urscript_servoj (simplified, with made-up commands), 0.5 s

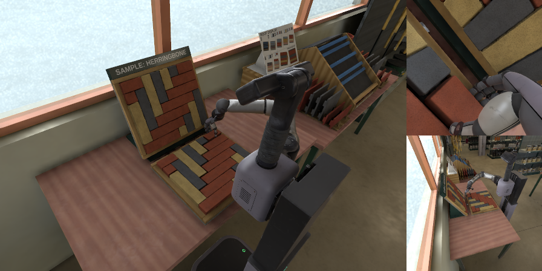R joints 90 65 83 105 -104 -68 42, 494 -223 854, -30 1 -95, 95 2 -30, 46, tips 13 8 105, 18 67 106, 4 68 106, -10 68 102. Torso joints 715. Base. Camera -177 523 1720, 53 -53 -66, -68 -73 6
servoj([1.5713, 1.1408, 1.4528, 1.8308, -1.8159, -1.1868, 0.7351])
rq_move(108)
set_thumb([0.013, 0.008, 0.105])
set_index([0.018, 0.067, 0.106])
set_middle([0.004, 0.068, 0.106])
set_ring([-0.010, 0.068, 0.102])
set_torso([0.715])
set_base([0.000, 0.000, 0.0000])

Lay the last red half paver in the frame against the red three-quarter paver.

servoj([1.5709, 1.1384, 1.4514, 1.8258, -1.8119, -1.1889, 0.7307])
rq_move(21)
set_thumb([0.013, 0.000, 0.104])
set_index([0.017, 0.087, 0.104])
set_middle([0.004, 0.086, 0.105])
set_ring([-0.010, 0.079, 0.102])
